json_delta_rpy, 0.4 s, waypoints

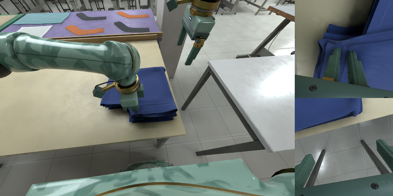R 541 -184 197, 5 6 -100, 100 -1 5, 110. L 389 25 68, -4 -5 -100, 100 0 -4, 14. Base. Head -6 57. Camera 199 -7 419, 54 -5 -84, -10 -99 0

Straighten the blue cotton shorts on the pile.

{"right": {"position": {"x": -0.1, "y": -0.2, "z": 0.1}}, "left": {"position": {"x": -5.4, "y": 0.5, "z": -0.9}, "rotation": {"roll": 0.2, "pitch": 0.0, "yaw": 0.0}, "grip": 0.20}}
